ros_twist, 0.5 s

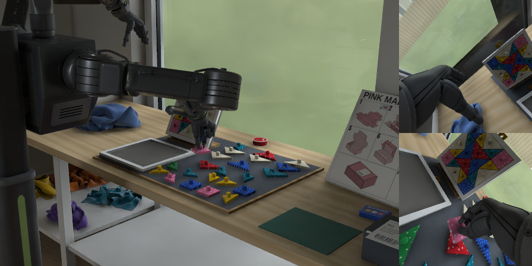R 488 -157 75, 0 0 -100, 92 39 0, 5, tips 13 30 105, 20 46 105, 6 49 106, -8 35 49, -18 35 44. L 529 209 364, 0 0 -100, -100 0 0, 81, tips 13 10 103, 18 -89 104, 3 -90 105, -11 -90 102, -24 -88 86. Base. Camera -681 -1322 624, 68 68 -29, 71 -71 0

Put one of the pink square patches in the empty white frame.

right_twist: {linear: {x: 0.000, y: 0.177, z: -0.013}, angular: {x: -0.01, y: 0.01, z: 0.27}}
right_gripper: {position: 0.000}
right_thumb: {thumb_x: 0.000, thumb_y: 0.000, thumb_z: 0.000}
right_index: {index_x: 0.000, index_y: 0.000, index_z: 0.000}
right_middle: {middle_x: 0.000, middle_y: 0.000, middle_z: 0.000}
right_ring: {ring_x: 0.000, ring_y: 0.000, ring_z: 0.000}
right_little: {little_x: 0.000, little_y: 0.000, little_z: 0.000}
left_twist: {linear: {x: 0.000, y: 0.002, z: 0.000}, angular: {x: 0.00, y: 0.00, z: 0.00}}
left_gripper: {position: 0.081}
left_thumb: {thumb_x: 0.000, thumb_y: 0.000, thumb_z: 0.000}
left_index: {index_x: 0.000, index_y: 0.000, index_z: 0.000}
left_middle: {middle_x: 0.000, middle_y: 0.000, middle_z: 0.000}
left_ring: {ring_x: 0.000, ring_y: 0.000, ring_z: 0.000}
left_little: {little_x: 0.000, little_y: 0.000, little_z: 0.000}
cmd_vel: {linear: {x: 0.000, y: 0.000}, angular: {z: 0.000}}
